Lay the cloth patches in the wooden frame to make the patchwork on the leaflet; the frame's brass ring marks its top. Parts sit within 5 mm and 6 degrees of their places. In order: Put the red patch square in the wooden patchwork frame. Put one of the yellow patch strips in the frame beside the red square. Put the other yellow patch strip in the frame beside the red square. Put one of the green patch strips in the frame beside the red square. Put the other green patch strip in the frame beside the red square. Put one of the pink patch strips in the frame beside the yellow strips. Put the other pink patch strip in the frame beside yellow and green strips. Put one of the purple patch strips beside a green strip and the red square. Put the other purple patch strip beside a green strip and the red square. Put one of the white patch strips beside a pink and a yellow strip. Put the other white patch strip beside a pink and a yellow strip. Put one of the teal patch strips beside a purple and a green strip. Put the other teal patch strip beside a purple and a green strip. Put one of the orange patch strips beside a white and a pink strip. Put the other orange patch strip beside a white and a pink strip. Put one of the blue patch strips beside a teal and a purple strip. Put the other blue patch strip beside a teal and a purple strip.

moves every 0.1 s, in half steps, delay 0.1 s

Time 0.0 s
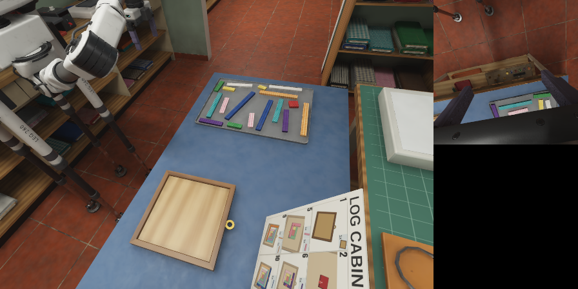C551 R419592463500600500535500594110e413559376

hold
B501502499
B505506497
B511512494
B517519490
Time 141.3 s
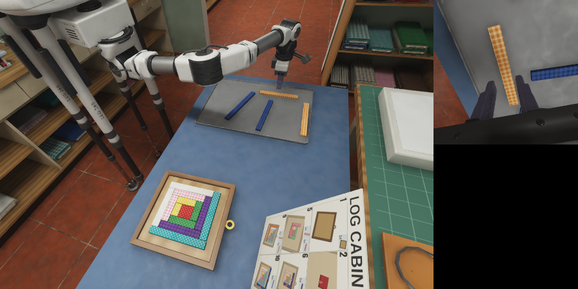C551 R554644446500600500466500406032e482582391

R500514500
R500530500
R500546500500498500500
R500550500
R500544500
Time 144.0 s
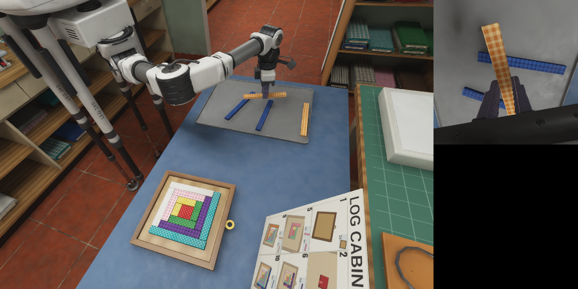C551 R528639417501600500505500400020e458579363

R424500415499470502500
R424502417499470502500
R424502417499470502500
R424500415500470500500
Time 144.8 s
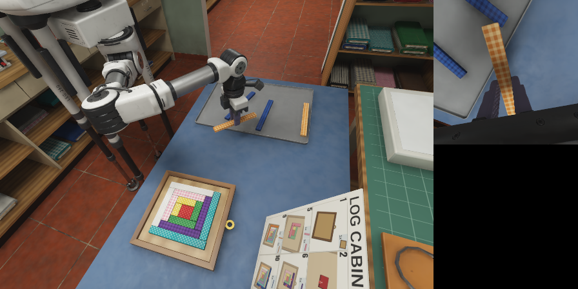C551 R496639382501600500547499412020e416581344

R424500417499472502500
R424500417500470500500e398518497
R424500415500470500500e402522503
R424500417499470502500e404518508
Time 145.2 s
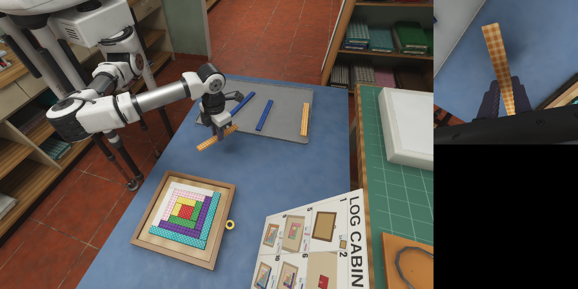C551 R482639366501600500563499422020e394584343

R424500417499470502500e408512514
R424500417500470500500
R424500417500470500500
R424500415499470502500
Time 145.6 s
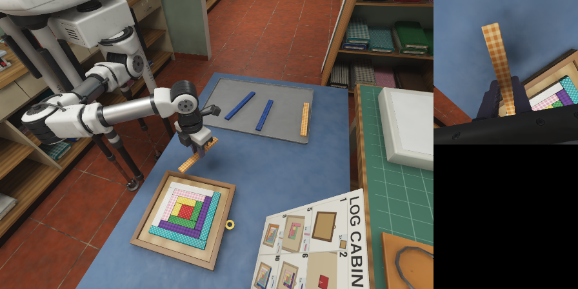C551 R466639349501600500578499438020e375587347

R424500415499470502500
R424500417499470502500
R424500417500470500500
R427502418500472500500
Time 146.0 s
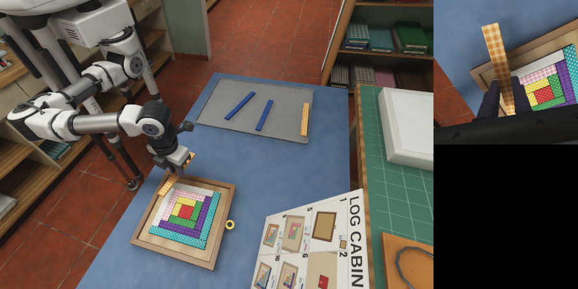C551 R450639331500600500590500456020e362589352

R430506422499472502500
R441510437497478501500
R460514456498486499500
R478512476
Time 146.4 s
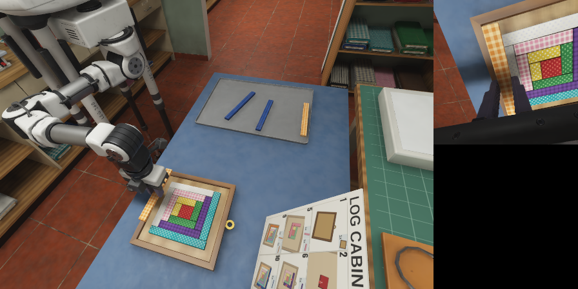C551 R438641317500600499596500471020e355591356

R491508490
hold
hold
hold
R500510500
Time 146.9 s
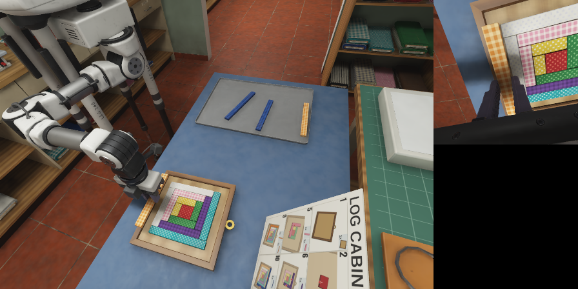C551 R437642316500600499596500471020e355591356

R499524502500498500500
R499536502
R497538501
R498532499
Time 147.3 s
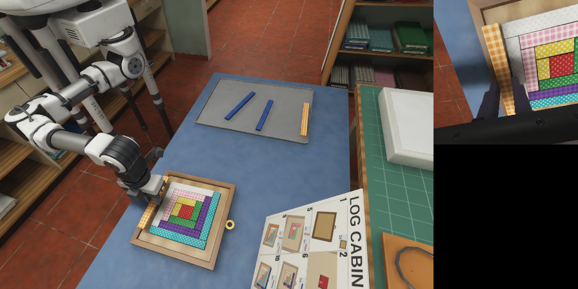C551 R436649316500600499596500472020e354594356

R500522500
R502512501
R503506499
hold
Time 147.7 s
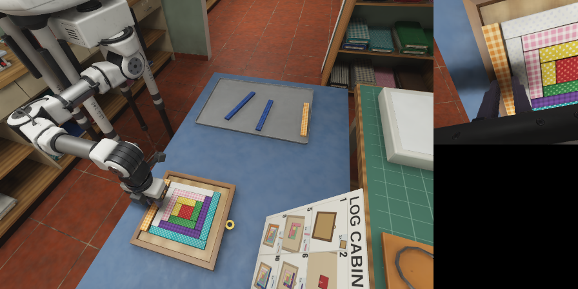C551 R436652316500600499596500472020e355596356

hold
R500500500
hold
R500500500499500502510
R500500500499500502504
R500500500500500500500
R500500500
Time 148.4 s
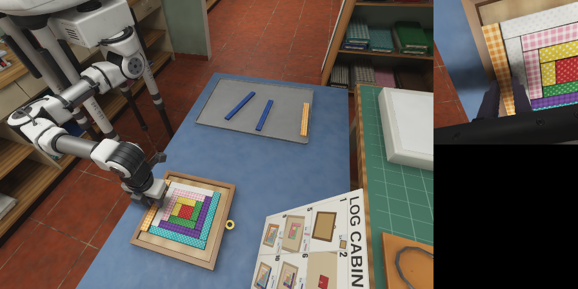C551 R437652316499600499596501472028e355596356

hold
hold
hold
hold
R502484501500500500504
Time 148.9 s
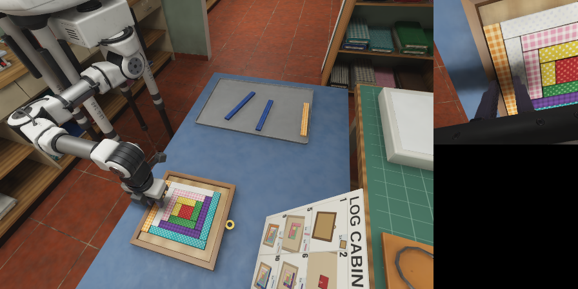C551 R437652316499600499596500472024e355596356

R507466505
R527452518
R551448534
R574456547
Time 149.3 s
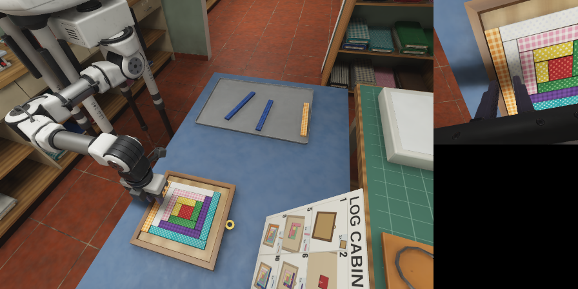C551 R440644319500600499596500472024e358591354

R586472554
R591484559e567496469
R592492559
R594498560
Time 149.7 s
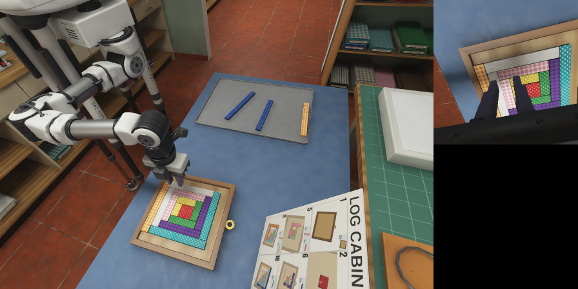C551 R461638332499600499596500472028e372589348

R595500558500502500500
R594500560
R594500560
R592500559
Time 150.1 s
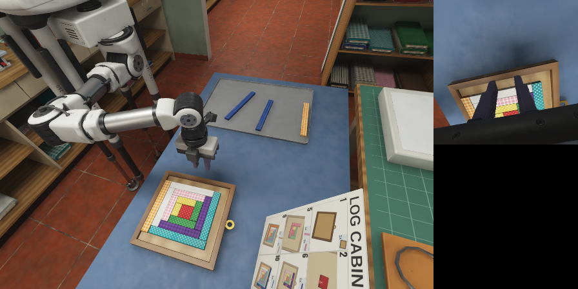C551 R481638345499600499596501471028e390587343

R592500559
R594500560
R594500560
R595500558
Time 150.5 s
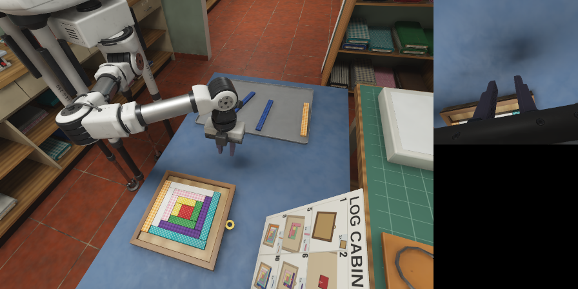C551 R500638357499600499596501471028e411585343

R593500558501502498500
R592500559
R594500560e601506528
R594500560
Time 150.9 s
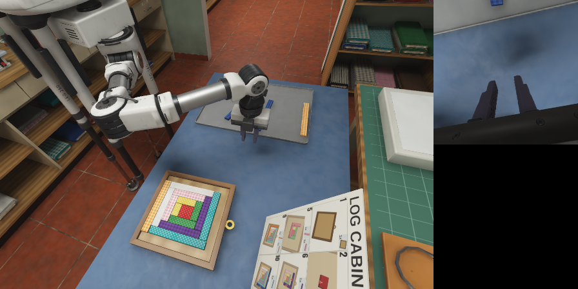C551 R520638370499600499596501470028e432585348

R594500560
R594498560
R594498560
R592500559
